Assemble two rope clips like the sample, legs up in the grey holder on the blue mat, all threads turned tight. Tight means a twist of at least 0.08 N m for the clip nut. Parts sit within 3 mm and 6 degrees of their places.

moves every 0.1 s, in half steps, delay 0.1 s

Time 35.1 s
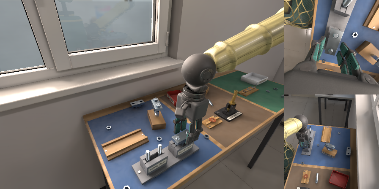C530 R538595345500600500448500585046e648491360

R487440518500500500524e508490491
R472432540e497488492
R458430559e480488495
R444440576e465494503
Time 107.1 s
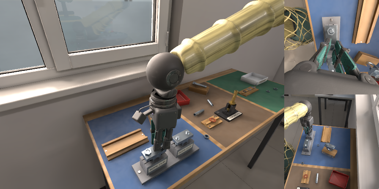C530 R514590331500600500489500599015e621490363

R499500499501610499500e482446460
R499500501501612499500e479442454
R500500500501614499500e479440449
R500500500501614499500
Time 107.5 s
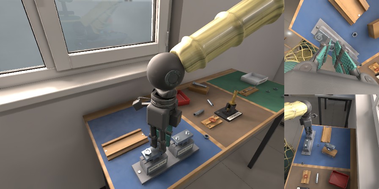C530 R514590331500600499565500576015e618478354

R500500500501616499500e470436435
R499500499501620499500e467438432
R499500499501620499500
R499500501501604499500e464446427
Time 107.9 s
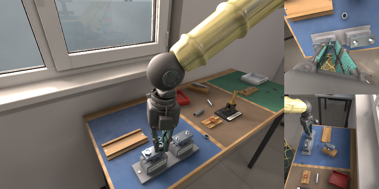C530 R514590331500600500600500499015e612465341

R499500501501560499500
R499500501500520500500
hold
hold
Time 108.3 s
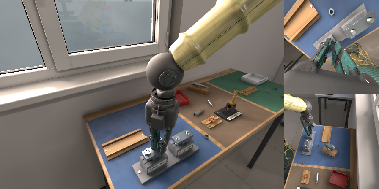C530 R514590331500600499592499461015e607458331

R500500500501498501513
R500496500
R500492500501492501500
R499492499500452500500e520522534
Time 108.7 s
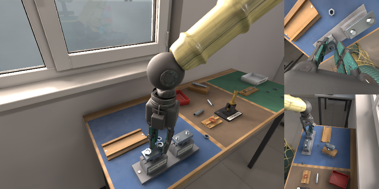C530 R514590331500600500593500462028e608457331

R499496499500408500500e533550568
R500502503500386500500
R501502501499382501500e533566573
R500500497499382501500e530568571
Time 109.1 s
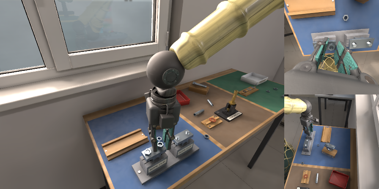C530 R514589331500600500596500528028e613465342

R500500500500384500500e526568564
R500500500500386500500
R499500499499388501500e518560549
R500500497499388501500e515560546
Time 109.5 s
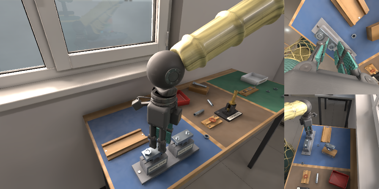C530 R514589331500600500542500591028e619479355

R500502500500388500500e512558540
R500502500500388500500
R499500499500388500500e507554534
R500500500499390501500
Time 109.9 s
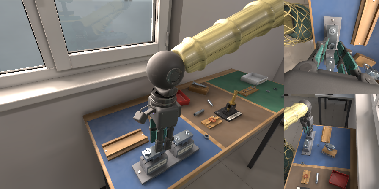C530 R514589331500600500461500592028e622491364

R500502500499392501500e507550528
R500500500500394500500e504548525
R499498499500394500500
R500500500500394500500e502542521
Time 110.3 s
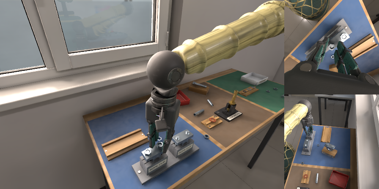C530 R514589331500600500407500536028e624502370

R500500500500392500500
R500502500499392501500e502544518
R499500499499394501500e502544518
R501500499500394500500e499542516
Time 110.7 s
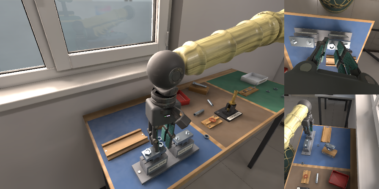C530 R514589331500600500409500458028e624511374

R499500499500394500500
R499500499500394500500e496538513
R500500500500394500500
R500502500499392501500e502538513
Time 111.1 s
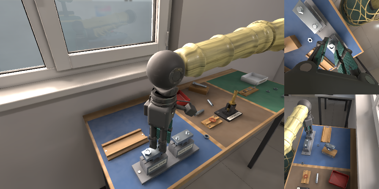C530 R514589331500600500466500406028e624519377

R500502500499416501500
R500506500500460500500
R500508500
hold
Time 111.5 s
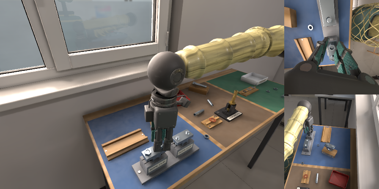C530 R514590331500600500513500401028e624525379

hold
hold
R499500499500502500481
R499500499500510500500
R500500500500546500500e498490496
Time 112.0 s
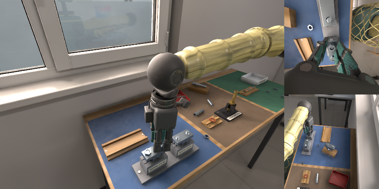C530 R514591331500600500512500401028e624525379

R500500500500584500500e498482493
R500500500501602499500
R499498499501606499500e499464489
R499498499500608500500
